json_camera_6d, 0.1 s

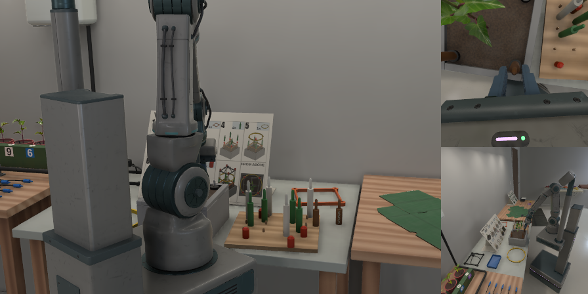R -63 91 1517, 5 85 52, 100 -1 -8, 24. Base. Camera 1367, -3 -97 -24
{"arm": {"position": [-0.063, 0.091, 1.517], "rotation": [0.063, -0.523, 0.850, 0.997, -0.009, -0.079], "gripper": 0.024}, "base": [0.000, 0.000, 0.000]}

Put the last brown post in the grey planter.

{"arm": {"position": [-0.063, 0.089, 1.517], "rotation": [0.063, -0.523, 0.850, 0.997, -0.009, -0.079], "gripper": 0.024}, "base": [0.000, 0.000, 0.000]}
